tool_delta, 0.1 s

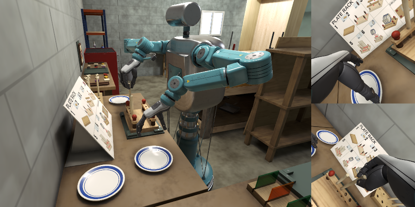R -131 281 885, 2 100 -2, -86 1 -51, 3, tips 14 36 124, 24 54 125, 6 55 125. L -10 411 671, 0 100 0, 95 0 32, 96, tips 15 12 123, 21 -106 124, 4 -106 125. Base. Camera 516, 0 39 92, 100 -1 0

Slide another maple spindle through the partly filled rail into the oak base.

R501498505499499500497t500508498i499496498m500496498 L500500500 B500500500
